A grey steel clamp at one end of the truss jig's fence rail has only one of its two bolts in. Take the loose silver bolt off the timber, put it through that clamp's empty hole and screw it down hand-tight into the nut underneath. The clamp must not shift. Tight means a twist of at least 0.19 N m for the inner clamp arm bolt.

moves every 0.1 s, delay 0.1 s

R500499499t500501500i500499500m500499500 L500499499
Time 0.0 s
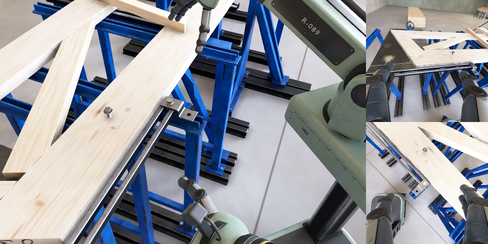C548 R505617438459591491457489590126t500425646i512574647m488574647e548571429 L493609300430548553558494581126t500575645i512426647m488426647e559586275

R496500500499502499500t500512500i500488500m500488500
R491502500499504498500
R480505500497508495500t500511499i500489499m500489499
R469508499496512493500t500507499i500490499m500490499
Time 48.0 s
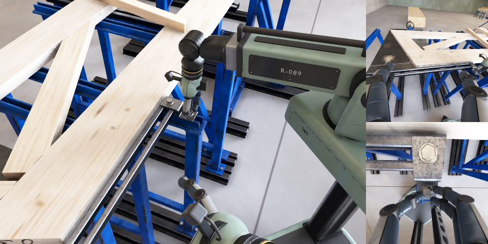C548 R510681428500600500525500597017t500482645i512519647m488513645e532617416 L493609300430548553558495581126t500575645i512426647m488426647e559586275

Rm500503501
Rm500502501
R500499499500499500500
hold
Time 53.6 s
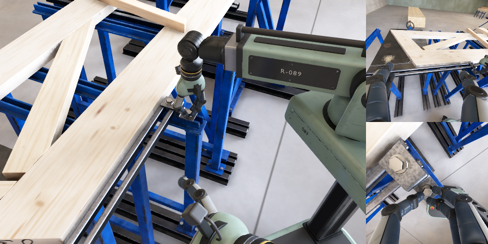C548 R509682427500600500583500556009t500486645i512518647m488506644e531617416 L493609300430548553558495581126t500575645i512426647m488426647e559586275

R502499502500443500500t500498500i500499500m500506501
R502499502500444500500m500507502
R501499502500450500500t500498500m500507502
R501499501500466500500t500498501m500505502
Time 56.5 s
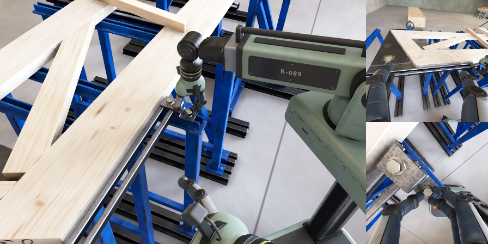C548 R509682427500600500588500548010t500486645i512517647m488509644e531617416 L493609300430548553558494581126t500575645i512426647m488426647e559586275

R502499502500447500500
R502499502500443500500t500498500i500499500m500502500
R502499502500445500500t500498500m500504501
R501499501500450500500
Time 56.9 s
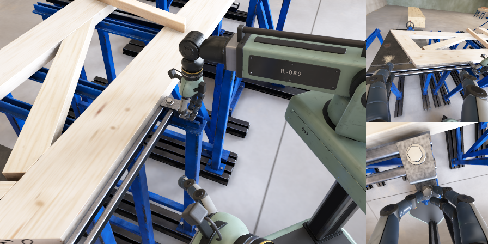C548 R509682428500600500548500588016t500483645i512520647m488513645e532617416 L493609300430548553558495581126t500575645i512426647m488426647e559586275

R501499501500466500500m500504502
hold
R500499500
R500499499500499500500
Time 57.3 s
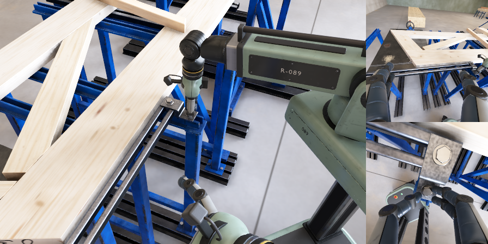C548 R510682428500600500505500600019t500481645i512518647m488516646e532617417 L493609300430548553558495581126t500575645i512426647m488426647e559586275

hold
hold
R500500500t500504500i500495500m500495500
hold
R500500500500501500500t500504500i500498500m500495500
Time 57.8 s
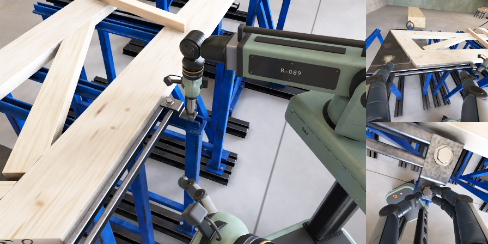C548 R510682428500600500503500600016t500483645i512517647m488515647e532617417 L493609300430548553558495581126t500575645i512426647m488426647e559586275

R500500499500505500500t500505500i500501500m500495500
R499500498500520500500t500504499i500496499m500497499
R499500497500537500500t500508496i500491497m500495497
R498500497500552500500t500510495i500488496m500493497
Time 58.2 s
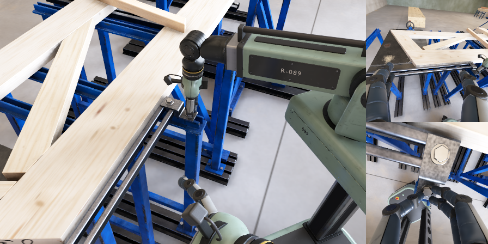C548 R510682428500600500516500599011t500486646i512517647m488510646e532617417 L493609300430548553558495581126t500575645i512426647m488426647e559586275

R498500497500560500500t500511495i500488496m500494497
R497500498500564500500i500487495
R497500498499561500500i500486495
R498500499499543500500
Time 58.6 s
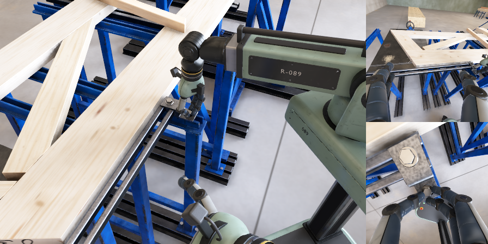C548 R509682427500600501575500566006t500487645i512516647m488504643e532617416 L493609300430548553558495581126t500575645i512426647m488426647e559586275

R499500499499523500500
hold
hold
hold
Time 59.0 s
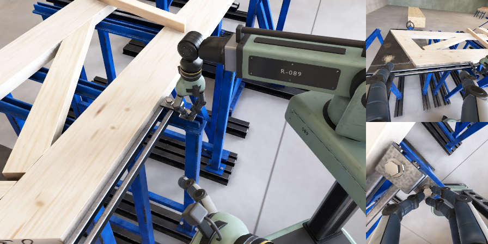C548 R509682427500600500591500541006t500487645i512516647m488504643e531617416 L493609300430548553558495581126t500575645i512426647m488426647e559586275

R501499500500492500500t500508497i500489497
R501499500500483500500t500503499i500496499
R502499501500468500500t500499500i500501500m500501500
R502500501500455500500t500496500i500504500m500504500
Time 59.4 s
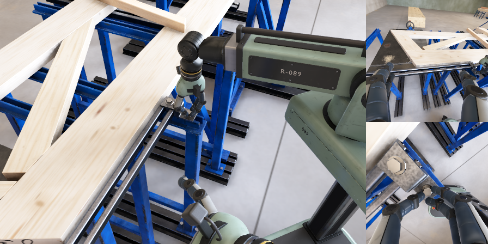C548 R509682427500600500588500548006t500487645i512516647m488504643e531617416 L493609300430548553558494581126t500575645i512426647m488426647e559586275

R502500502500446500500
R502499502500443500500i500502500
R502499502500445500500i500499500m500506502
R501499502500450500500t500499501m500507503
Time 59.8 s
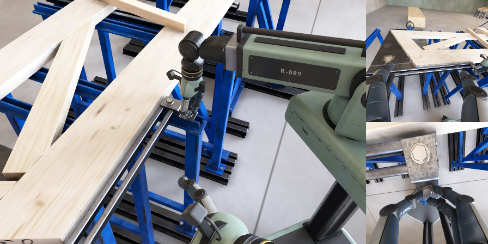C548 R510682428500600500540500591013t500483645i512520647m488507643e532617416 L493609300430548553558495581126t500575645i512426647m488426647e559586275

R501499501500466500500m500506502
R500499500500482500500t500499500m500504501
Rt500499500m500504501
hold
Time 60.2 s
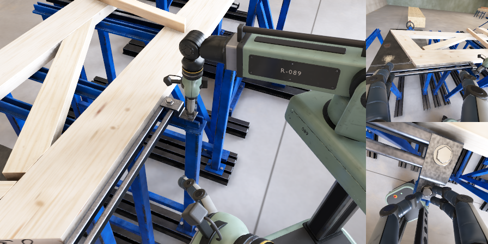C548 R510682428500600500503500600017t500482645i512518647m488514645e532617417 L493609300430548553558495581126t500575645i512426647m488426647e559586275

Rm500503501
Rt500504500i500494500m500497501
hold
R500500500500501500500t500505500i500494499m500496500
R500500499500502500500t500500501i500497499
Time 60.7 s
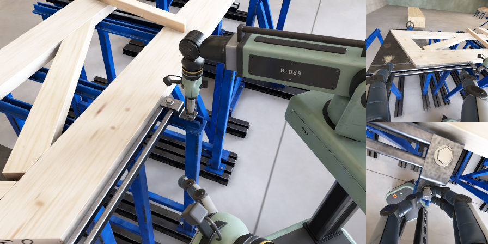C548 R510682428500600500503500600015t500483645i512517647m488515647e532617417 L493609300430548553558495581126t500575645i512426647m488426647e559586275

R500501499500505500500t500504498i500494498m500497499
R500500498500520500500t500509496i500491497m500494498
R500500497500537500500t500513494i500488495m500492496
R499500497500552500500
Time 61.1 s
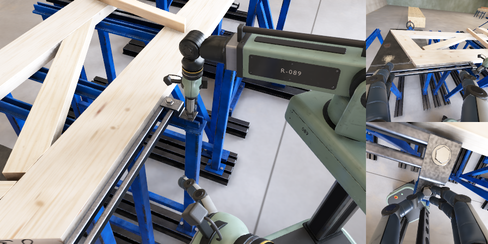C548 R510682428500600500510500599011t500485645i512516647m488511646e532617417 L493609300430548553558495581126t500575645i512426647m488426647e559586275

R498500497500560500500i500486495m500495498
R498500498500563500500t500510496m500498500
R498500498499561500500
R499500499499543500500
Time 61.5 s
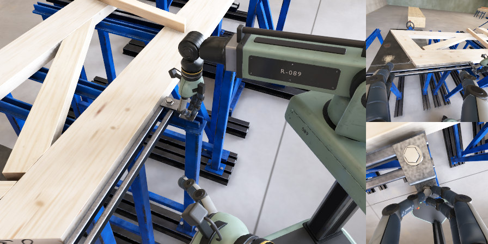C548 R509682427500600501569500573006t500487644i512516647m488504643e531617416 L493609300430548553558495581126t500575645i512426647m488426647e559586275

R499500499499523500500
hold
R500500499500502500500
hold
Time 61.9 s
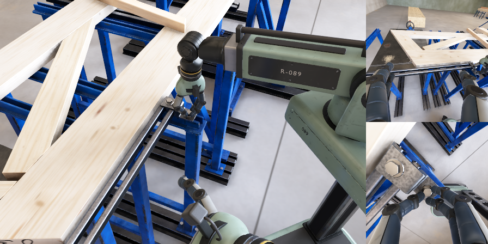C548 R509682427500600500591500542006t500487645i512516647m488504643e531617416 L493609300430548553558495581126t500575645i512426647m488426647e559586275

hold
R501499499500492500500t500508497i500489496
R501499500500483500500t500503499i500496499
R502499500500468500500t500499500i500501500m500501500
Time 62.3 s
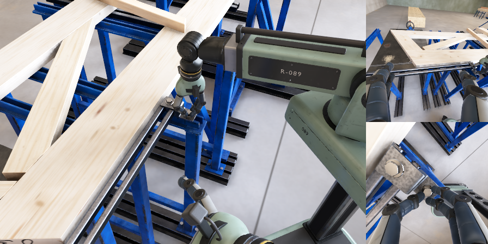C548 R509682427500600500591500542006t500487645i512516647m488504643e531617416 L493609300430548553558495581126t500575645i512426647m488426647e559586275

R502499501500455500500t500496500i500503500m500504500
R503499502500446500500t500496500i500504500
R502499502499443500500
R502499502499445500500i500501500m500507502
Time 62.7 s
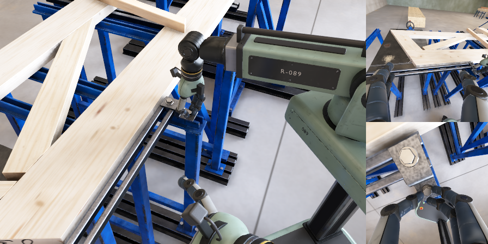C548 R509682427500600500562500578011t500484645i512519647m488506643e532617416 L493609300430548553558495581126t500575645i512426647m488426647e559586275

R501499502500450500500i500499500m500507502
R501499501500466500500t500499500i500498499m500507502
R500499501500482500500t500498501m500505502
Rm500504502
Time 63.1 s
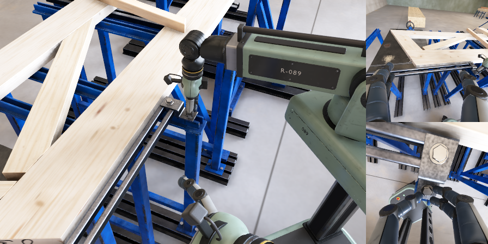C548 R510682428500600500512500599016t500483645i512520647m488512645e532617417 L493609300430548553558495581126t500575645i512426647m488426647e559586275

Rm500503501
hold
R500500499t500505500i500495500m500495500
Rm500495500
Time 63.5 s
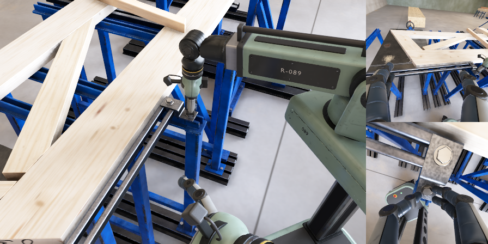C548 R510682428500600500503500600019t500481646i512518646m488517646e532617417 L493609300430548553558495581126t500575645i512426647m488426647e559586275

R500501499500501500500t500505500i500495500
R500500499500502500500t500501500i500499500m500499500
R500500499500505500500t500505498i500495498m500497499
R500500498500520500500t500510496i500492497m500494498
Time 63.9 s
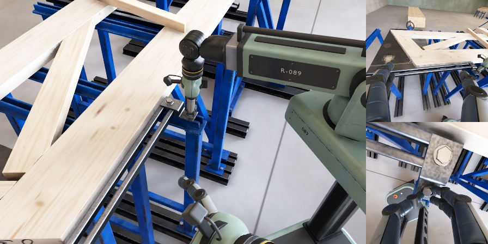C548 R510682428500600500504500600012t500485646i512516647m488513646e532617417 L493609300430548553558495581126t500575645i512426647m488426647e559586275

R499500497500537500500t500512494i500489495m500492496
R499500497500552500500t500507497i500492497m500497498
R498500497500560500500t500505498
R498500498500563500500t500502499i500493498m500504502
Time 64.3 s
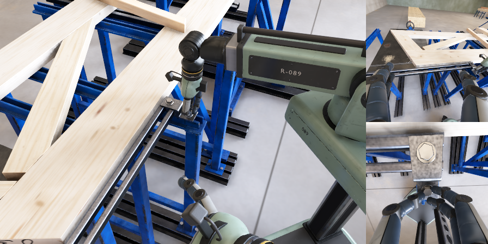C548 R510682427500600500538500592007t500487645i512517647m488506643e532617416 L493609300430548553558494581126t500575645i512426647m488426647e559586275

R498500498500561500500t500503499i500492498m500503502
R498500499500543500500t500505498m500501500
R499500499500523500500t500507497i500491497m500498499
Rt500509497m500497499
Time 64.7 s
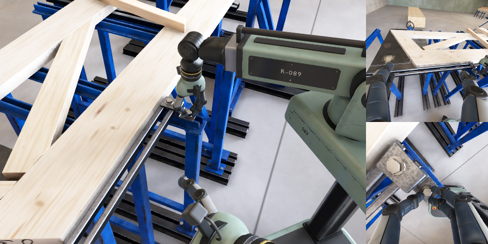C548 R509682427500600500590500544009t500486645i512516647m488509645e531617416 L493609300430548553558495581126t500575645i512426647m488426647e559586275

Rt500510496i500489496m500497499
Rt500510496i500488496m500497499
R500500499500498500500t500508497i500491497
R501499500500492500500t500502499i500497499m500501500
R501499500500483500500t500499500i500501500m500503501
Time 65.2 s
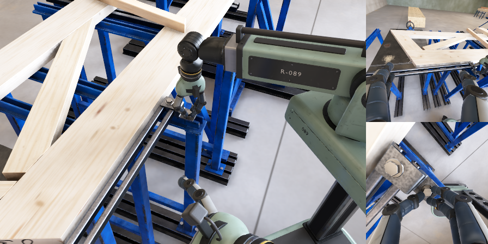C548 R509682427500600500591500541007t500487645i512516647m488506644e531617416 L493609300430548553558495581126t500575645i512426647m488426647e559586275

R502499501500469500500t500496500i500503500m500505501
R502499501500456500500i500504500m500505501
R502499502500447500500
R502499502500443500500t500498500i500499500m500505501
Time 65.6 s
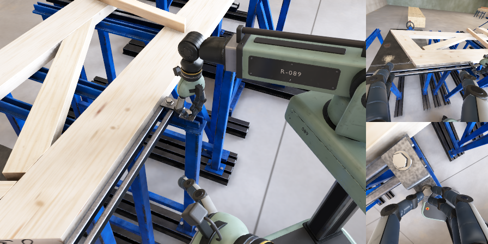C548 R509682427500600500574500567013t500484645i512519647m488509644e531617416 L493609300430548553558494581126t500575645i512426647m488426647e559586275

R502499502500444500500m500505501
R501499502500450500500m500505502
R501499501500466500500t500499501m500504502
Rm500503501
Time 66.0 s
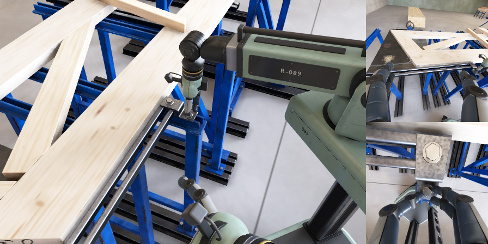C548 R510682428500600500518500598017t500482645i512518647m488515646e532617417 L493609300430548553558495581126t500575645i512426647m488426647e559586275

hold
R500499499500499500500
hold
hold
Rt500506500i500495500m500495500
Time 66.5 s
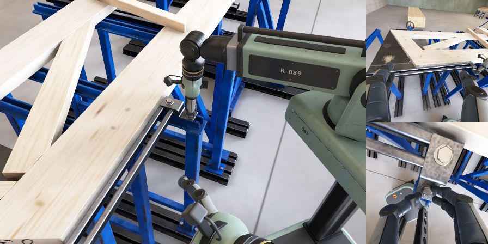C548 R510682428500600500503500600019t500481646i512518647m488517647e532617417 L493609300430548553558495581126t500575645i512426647m488426647e559586275

R500500500
R500500500500501500500t500506500i500497500m500495500
R500500499500504500500t500502499i500498499m500499500
R499500499500514500500t500506497i500494498m500497499
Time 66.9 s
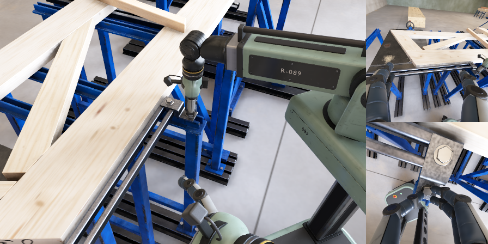C548 R510682428500600500504500600012t500486646i512516647m488513647e532617417 L493609300430548553558495581126t500575645i512426647m488426647e559586275

R499500498500526500500t500511495i500490496m500494497
R499500498500536500500t500513494i500488496m500492496
R499500498500542500500
R499500498500545500500t500508497i500490497m500499500
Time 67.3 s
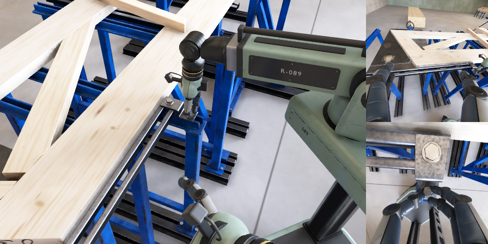C548 R510682428500600500534500594007t500487645i512516647m488507644e532617416 L493609300430548553558495581126t500575645i512426647m488426647e559586275

R498500498499543500500t500509496i500489496
R499500499499530500500t500510496i500488496m500499500
Rt500512495i500487495m500498499
R500500500500505500500i500487496
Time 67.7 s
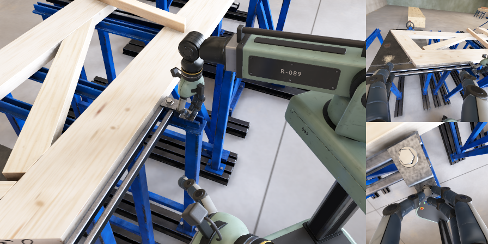C548 R509682427500600500569500572007t500487645i512517647m488506644e531617416 L493609300430548553558495581126t500575645i512426647m488426647e559586275

hold
Rt500511495
R500500500500499500500t500508497i500490497
R500499501500495500500t500503499i500497499
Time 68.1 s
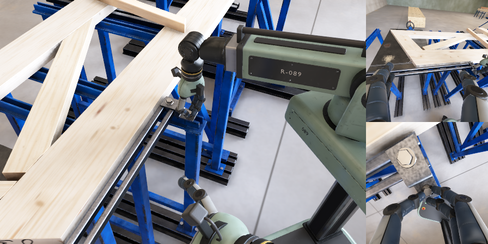C548 R509682427500600500572500569006t500488645i512517647m488505643e531617416 L493609300430548553558494581126t500575645i512426647m488426647e559586275

R501499501500488500500t500499500i500501500m500501500
R501499501500477500500t500497500i500503500m500504500
R501499501500468500500t500496500i500504500m500505501
R501499502500462500500
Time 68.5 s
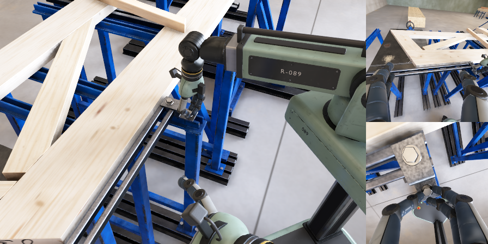C548 R509682427500600500560500580010t500485645i512519647m488506643e532617416 L493609300430548553558494581126t500575645i512426647m488426647e559586275

R501499502500462500500i500500499m500504501
R501499501500473500500t500498500i500498500m500506502
Ri500498500m500506502
Rm500506502
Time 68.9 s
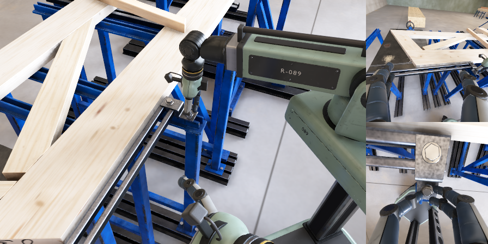C548 R510682428500600500524500597016t500482645i512519647m488512645e532617417 L493609300430548553558495581126t500575645i512426647m488426647e559586275

Rt500499500
Rm500503501
Rt500497500i500502500m500504501
hold
hold
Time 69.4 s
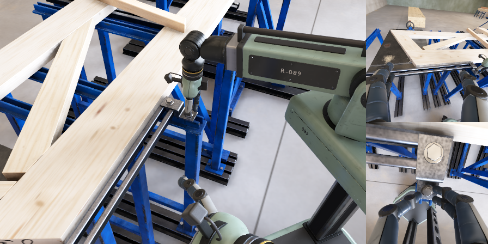C548 R510682428500600500523500597021t500480645i512519647m488518647e532617416 L493609300430548553558495581126t500575645i512426647m488426647e559586275

hold
Rm500501500
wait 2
R497499500t500505500i500494500m500495500
R495499500
R495500500t500505500i500494499m500495500
R497501500t500505500i500493499m500494500
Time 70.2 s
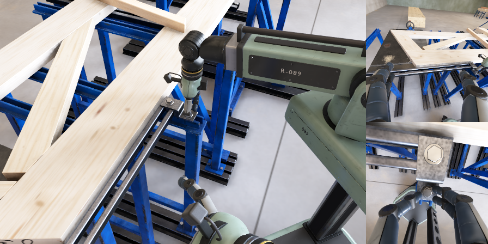C548 R509682428500600500523500597018t500482645i512517647m488517647e531617417 L493609300430548553558495581126t500575645i512426647m488426647e559586275

Rt500505500i500498499m500494500
R500501500t500501500m500499500
R500502499t500513494i500490496m500489495
R500504500t500525486i500480491m500480490
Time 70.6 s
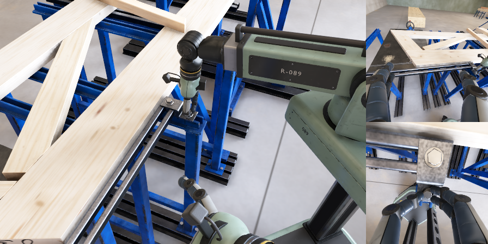C548 R508682428500600500523500597013t500485646i512515647m488514647e531617417 L493609300430548553558495581126t500575645i512426647m488426647e559586275

R500504499499504500500t500533479i500473486m500472485
R500504499499508500500t500532480
R500504499499512500500i500472486
R500504499499514500500
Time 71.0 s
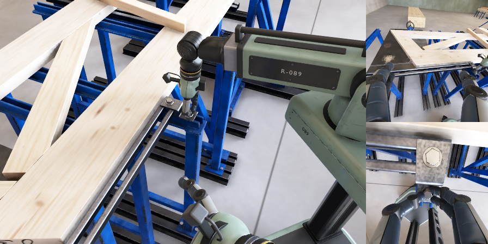C548 R508682428500600501526499597010t500487645i512514646m488514647e530617417 L493609300430548553558495581126t500575645i512426647m488426647e559586275

R500504500499514500500t500531481m500471485
R500504500499514500500
R500504500499512500500
R500504500499509500500
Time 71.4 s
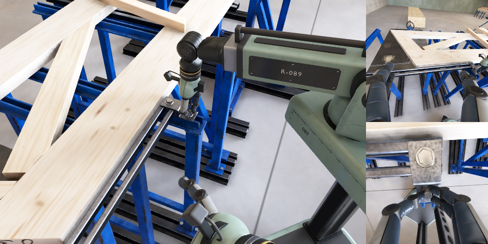C548 R508682428500600501541499591010t500487645i512514647m488514647e530617416 L493609300430548553558494581126t500575645i512426647m488426647e559586275

R500504500498507500500
R500504500498506500500
R500504500498506500500
R500504500499506500500
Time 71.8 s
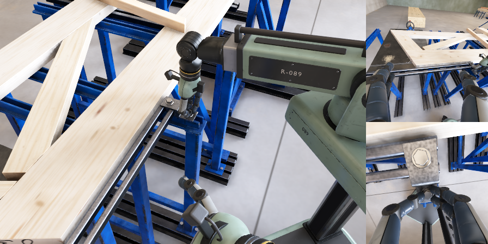C548 R508682428500600501548499588010t500487645i512514647m488514647e530617417 L493609300430548553558495581126t500575645i512426647m488426647e559586275

R500504500499506500500
R500504500499506500500
R500500500500499500500
hold
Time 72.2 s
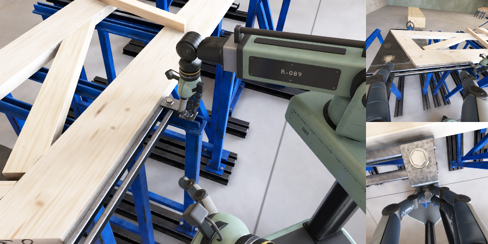C548 R508682428501600502552498586010t500487645i512514647m488514647e530618416 L493609300430548553558495581126t500575645i512426647m488426647e559586275

hold
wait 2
Rt500516492i500485494m500485493
Rt500501500i500499500m500499500
Rt500498500i500502500m500502500
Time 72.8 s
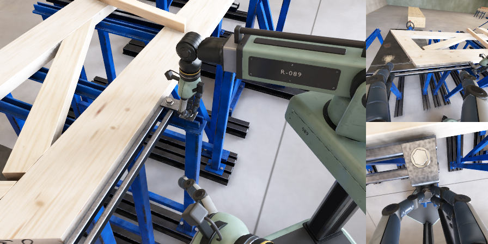C548 R508682428501600502549498587011t500487645i512515647m488514647e530617416 L493609300430548553558495581126t500575645i512426647m488426647e559586275

Rt500496500i500505500m500505500
Rt500490500i500511500m500512500
Rt500475500i500525499m500526499
Rt500459498i500537498m500537498
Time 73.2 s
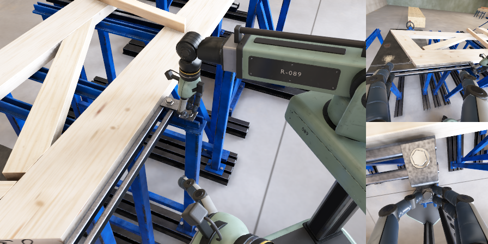C548 R508682428501600502550498587024t500480645i512521647m488521647e530617416 L493609300430548553558495581126t500575645i512426647m488426647e559586275

Rt500456498i500549495m500552494
Rt500463499i500540498m500541497
Rt500477500i500520501m500520501
Rt500490501i500507502m500506502
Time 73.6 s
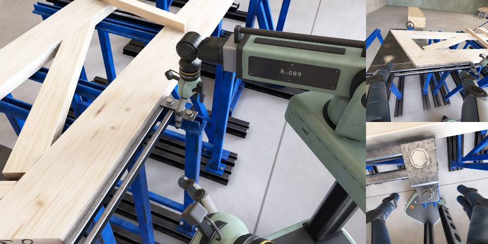C548 R508683428501600501550499587125t500430645i512572645m488573644e530618416 L493609300430548553558495581126t500575645i512426647m488426647e559586275

hold
hold
hold
R500498500499500500500
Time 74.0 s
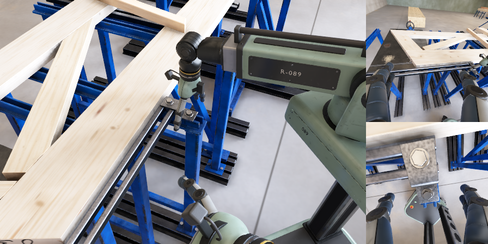C548 R508683428501600501550499587126t500425645i512574647m488575646e530618416 L493609300430548553558495581126t500575645i512426647m488426647e559586275

R500497500498500501500
R500495500497501501500
R500493499
R500487499499501500500
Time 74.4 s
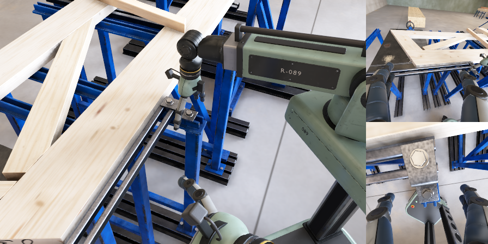C548 R508682428500600499550501587126t500425645i512574647m488575646e530617417 L493609300430548553558495581126t500575645i512426647m488426647e559586275

R500480499500501500500
R498473501501501501500
R495469502501501502500
R490466505503501505500
